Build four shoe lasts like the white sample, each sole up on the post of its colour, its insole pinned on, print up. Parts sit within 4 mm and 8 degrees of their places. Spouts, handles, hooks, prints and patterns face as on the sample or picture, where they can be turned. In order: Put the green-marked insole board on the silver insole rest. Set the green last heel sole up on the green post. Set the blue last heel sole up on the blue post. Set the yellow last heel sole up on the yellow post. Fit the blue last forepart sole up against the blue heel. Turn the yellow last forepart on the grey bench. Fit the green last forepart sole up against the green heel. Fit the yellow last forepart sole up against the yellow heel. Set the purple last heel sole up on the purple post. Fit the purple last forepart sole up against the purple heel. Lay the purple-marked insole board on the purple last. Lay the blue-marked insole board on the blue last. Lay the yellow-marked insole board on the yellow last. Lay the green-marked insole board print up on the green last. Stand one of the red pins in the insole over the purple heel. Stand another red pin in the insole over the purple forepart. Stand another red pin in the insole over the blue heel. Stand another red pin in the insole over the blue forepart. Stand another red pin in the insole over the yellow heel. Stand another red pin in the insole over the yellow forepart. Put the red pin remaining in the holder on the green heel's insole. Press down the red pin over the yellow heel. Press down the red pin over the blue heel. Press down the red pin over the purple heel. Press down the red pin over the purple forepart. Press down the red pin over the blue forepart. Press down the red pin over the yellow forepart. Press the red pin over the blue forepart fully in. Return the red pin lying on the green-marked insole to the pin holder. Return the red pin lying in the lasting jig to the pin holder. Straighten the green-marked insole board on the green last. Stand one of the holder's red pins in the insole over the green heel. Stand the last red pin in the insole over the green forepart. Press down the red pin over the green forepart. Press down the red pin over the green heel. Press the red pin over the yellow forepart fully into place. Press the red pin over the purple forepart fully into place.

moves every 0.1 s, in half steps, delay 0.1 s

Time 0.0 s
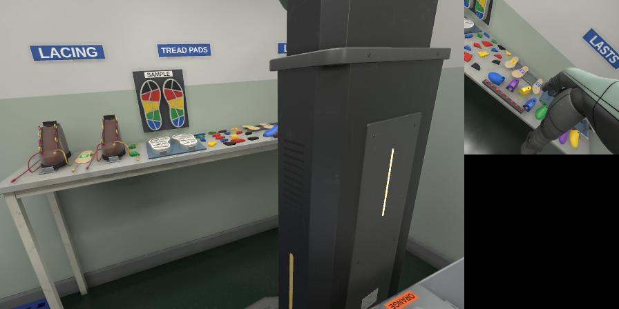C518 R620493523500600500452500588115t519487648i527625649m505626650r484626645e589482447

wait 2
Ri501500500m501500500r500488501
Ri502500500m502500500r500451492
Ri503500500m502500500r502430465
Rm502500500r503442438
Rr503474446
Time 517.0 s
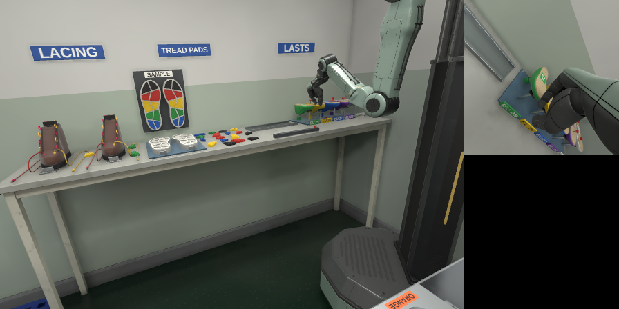C518 R623542588534592521467490594008t519537649i521576650m508552589r487548579e650535485

R457540396496518500500
R458540399496518500500
R458538404493518501500
R463538420493514501500
R474538441496510500500
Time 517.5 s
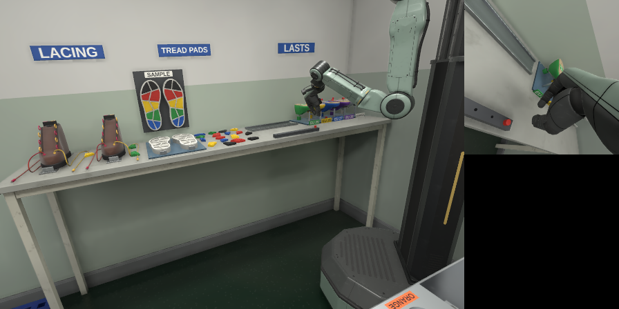C518 R611552560536592512483493598008t519537649i521576650m508552590r487548579e659536473

R486536466497506501500
R493536487
R499526497497502501500
R500510500
hold
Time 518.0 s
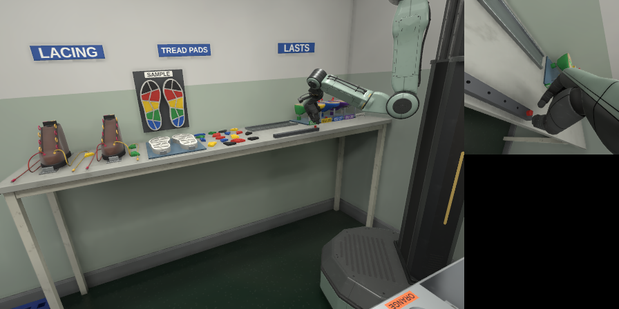C518 R609561553537593509488495599008t519537649i521576650m508553590r487548579e662535472

hold
R500508500
R500518500
R500522500
R498522499t500502500i500498500
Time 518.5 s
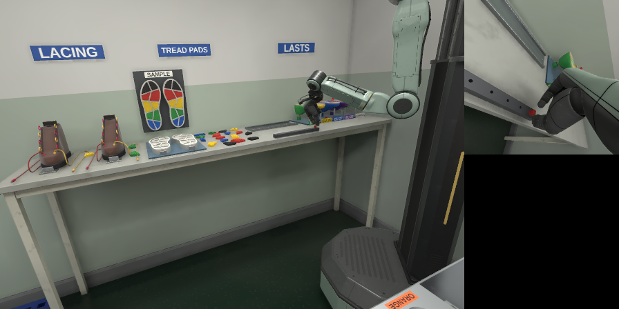C518 R609563553537593509488495599008t519537649i521576650m508553590r487548579e663535472

R498516499t500506500i500495500
R500508500
Rt500505500i501495500
Rt500505500i501495500
Rt500501500i500499500
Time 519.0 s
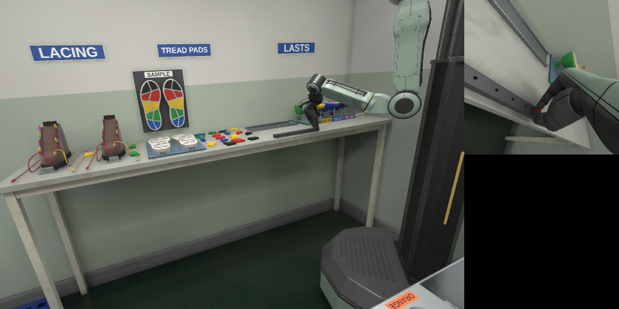C518 R609566553537593509488495599001t519542649i521571651m508553590r487548579e664535471

Rt500504498i500496498m500500498r500500499
Rt501504498m500500496r500500497
Rt501507499i501494499r500500496
Rt501506499m500500496
Rm500500497r500501497
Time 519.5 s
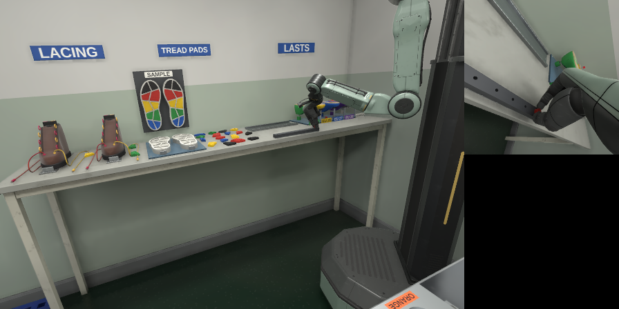C518 R609566553537593509488495599000t519543649i521570650m508553586r487548577e664535471

Rm500500497
hold
hold
R500488500
R500474500
R500462500
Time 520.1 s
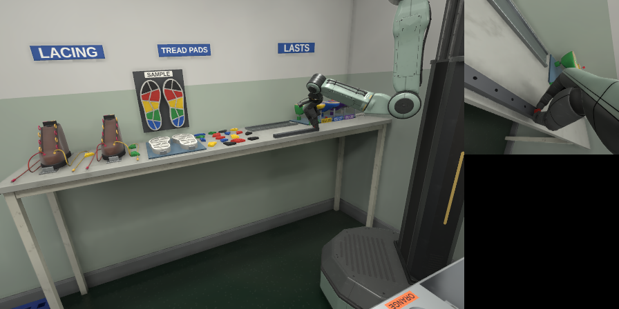C518 R609565553537593509488495599000t519543649i522570651m508553582r487549574e663535471

R501456503
R499458515498496499500
R499462531498494499500
R500462561500492500500
R498462587500488500500
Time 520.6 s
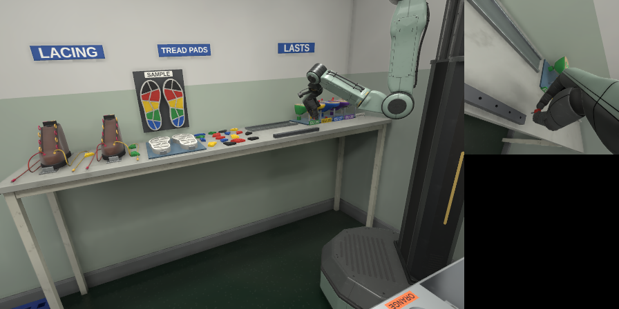C518 R609554557536593510485496599000t519543649i522570651m508553582r487549574e659536474

R498458603501484498500
R499456610503482499500
R498454612502482501500
R498452612502484501500
R498454612502484501500
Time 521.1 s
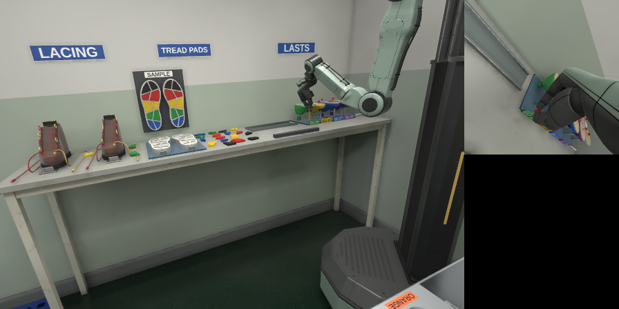C518 R608544581535593514473496596000t519543649i522570651m508553582r487549574e645535490

R499458614502482501500
R498468616502480501500
R498480616502482501500
R497488609502484501500
R497494596502484501500
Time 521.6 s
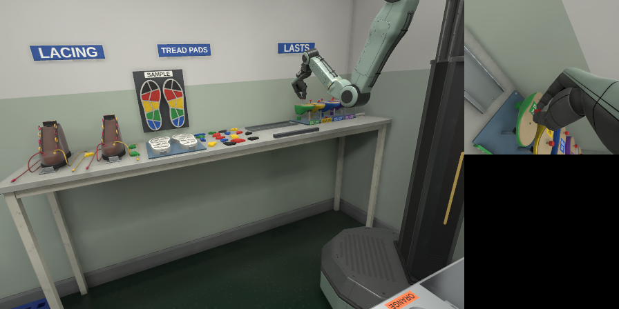C518 R608533616532593519456496590000t519543649i522570651m508553582r487549574e637527515

R498506569502488501500
R499516540504494502500
R498524517
R496528503502498501500
R498518499
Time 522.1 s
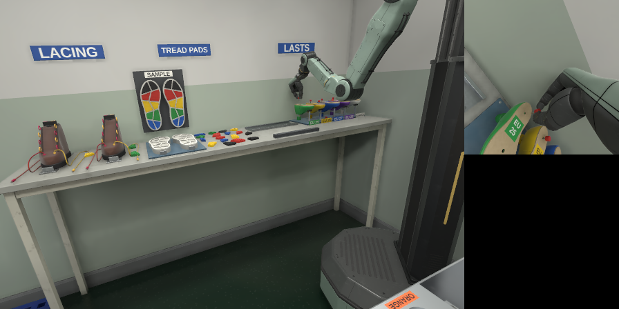C518 R608535633530593523449496586000t519543649i522570651m508553582r487549574e636522525

hold
hold
hold
R501504498505500503500
R502506496508500506500
